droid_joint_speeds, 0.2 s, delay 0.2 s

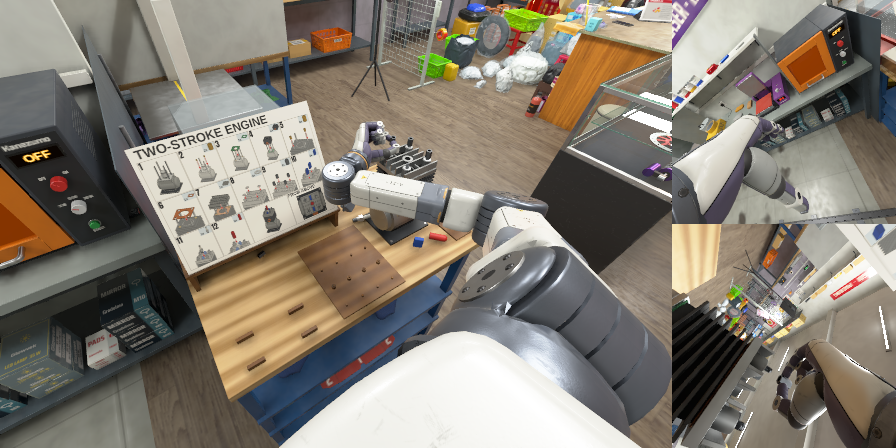R joints 23 59 -34 97 -33 -98 3, 482 -625 283, -37 -92 7, 93 -37 4, 2, tips 18 34 106, 19 57 108, 6 45 63, -10 42 56, -22 42 51. L joints -7 89 55 110 93 -100 19, 394 467 515, 0 0 -100, -100 0 0, 96, tips 15 12 123, 21 -106 124, 4 -106 125, -13 -107 122, -28 -104 102. Torso joints 773. Base. Head -44 47. Camera 107 -55 685, 49 -48 -73, -70 -72 0

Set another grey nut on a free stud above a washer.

[-0.01, 0.01, 0.00, 0.00, 0.00, 0.00, 0.01, 1.00, 0.000, 0.000, 0.000, 0.000, 0.000, 0.000, 0.000, 0.000, 0.000, 0.000, 0.000, 0.000, 0.000, 0.000, 0.000, 0.00, 0.00, 0.00, 0.00, 0.00, 0.00, 0.00, 0.00, 0.000, 0.000, 0.000, 0.000, 0.000, 0.000, 0.000, 0.000, 0.000, 0.000, 0.000, 0.000, 0.000, 0.000, 0.000, 0.000, 0.000, 0.000, 0.00, 0.00, 0.00]
